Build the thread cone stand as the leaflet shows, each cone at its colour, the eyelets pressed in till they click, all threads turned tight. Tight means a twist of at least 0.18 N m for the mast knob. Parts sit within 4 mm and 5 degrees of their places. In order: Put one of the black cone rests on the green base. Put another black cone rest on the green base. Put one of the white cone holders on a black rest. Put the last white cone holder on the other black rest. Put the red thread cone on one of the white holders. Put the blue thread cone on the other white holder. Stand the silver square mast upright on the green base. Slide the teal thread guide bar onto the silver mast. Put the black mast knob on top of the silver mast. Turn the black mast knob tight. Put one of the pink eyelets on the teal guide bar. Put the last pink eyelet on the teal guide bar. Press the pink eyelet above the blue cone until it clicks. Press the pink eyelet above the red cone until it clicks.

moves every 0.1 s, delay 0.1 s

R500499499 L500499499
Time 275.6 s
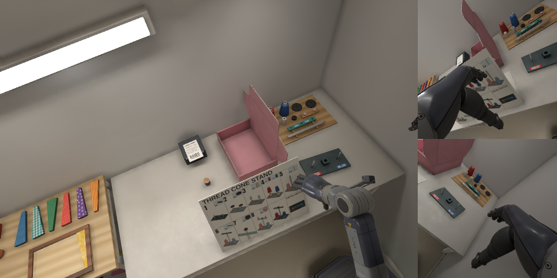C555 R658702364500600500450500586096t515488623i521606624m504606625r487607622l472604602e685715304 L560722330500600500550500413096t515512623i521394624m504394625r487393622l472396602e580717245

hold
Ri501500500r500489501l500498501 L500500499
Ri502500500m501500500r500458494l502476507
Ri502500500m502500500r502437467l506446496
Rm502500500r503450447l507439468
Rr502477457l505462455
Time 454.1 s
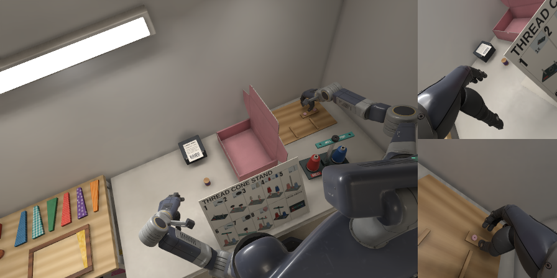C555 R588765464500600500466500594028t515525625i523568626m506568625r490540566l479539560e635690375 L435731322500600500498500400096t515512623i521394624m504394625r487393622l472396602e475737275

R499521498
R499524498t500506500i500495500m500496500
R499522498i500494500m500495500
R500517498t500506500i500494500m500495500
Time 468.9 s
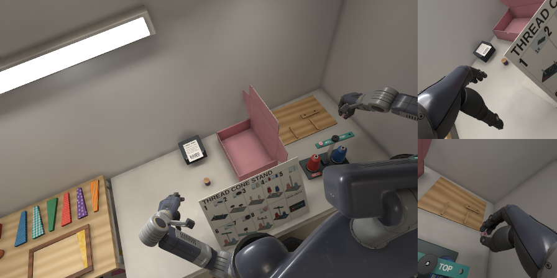C555 R609721410501600500483500599007t514535625i525556627m507558625r490542556l478542551e671654335 L435731322500600500498500400096t515512623i521394624m504394625r487393622l472396602e475737275

R504501455e507503462
R502503469e506509473
R501506483
R501505493
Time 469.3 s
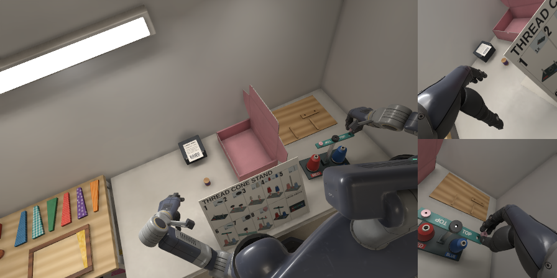C555 R611722393500600500483500599007t514535625i525556627m507558625r490542556l478542551e675654319 L435731321500600500498500400096t515512623i521394624m504394625r487393622l472396602e475737275

hold
hold
hold
Rt503513495r500501500
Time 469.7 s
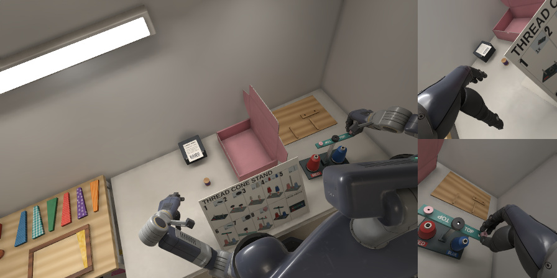C555 R611723393500600500483500598007t514535625i525556627m507558625r490542556l478542551e675655318 L435731322500600500498500400096t515512623i521394624m504394625r487393622l472396602e475737275

hold
R501500499
hold
hold
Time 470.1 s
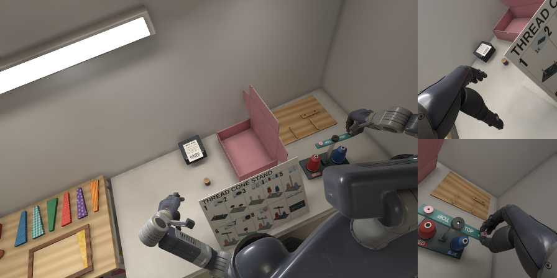C555 R611723393500600500483500598007t515535624i525556627m507558625r490543556l478542551e675655318 L435731322500600500498500400096t515512623i521394624m504394625r487393622l472396602e475737275

R500500499
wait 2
R500500499
R499502499
R498504499
R499504499
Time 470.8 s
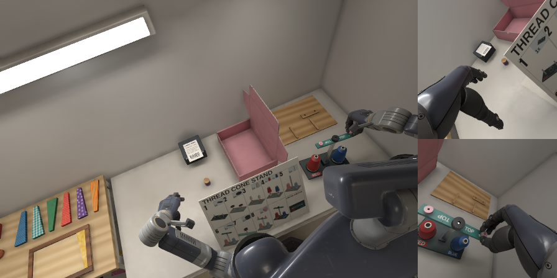C555 R611724393500600500483500598007t515535624i525556627m507558625r490543556l478542551e676656318 L435731322500600500498500400096t515512623i521394624m504394625r487393622l472396602e475737275

R500504499
R500505499
R500505498
hold
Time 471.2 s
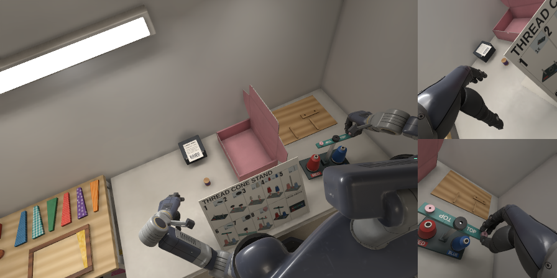C555 R611727393500600500483500598007t515535624i525556627m507558625r490543556l478542551e676658319 L435731321500600500498500400096t515512623i521394624m504394625r487393622l472396602e475737275

hold
Rt502509498i498493497m499496498
Rt501503499i499498499m500499499
R500499499t500499500i500501500m500501500
